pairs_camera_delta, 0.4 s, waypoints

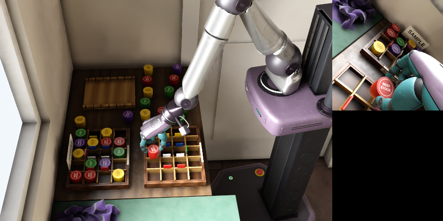R -44 131 1512, 0 70 71, -98 14 -13, 21, tips 15 22 124, 15 72 126, 6 44 67, -10 41 59, -22 41 53. Base. Camera 1287, 0 -69 -72

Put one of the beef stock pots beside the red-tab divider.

position x=+50 y=+42 z=-36 rotation rx=+0.2 ry=+12.8 rz=+13.5 grip=-15 thumb thumb_x=+0 thumb_y=+6 thumb_z=-1 index index_x=+1 index_y=-6 index_z=-2 middle middle_x=+0 middle_y=+0 middle_z=+0 ring ring_x=+0 ring_y=-1 ring_z=+1 little little_x=+0 little_y=+0 little_z=+1 | base forward=+0 left=+0 turn_left=+0.0
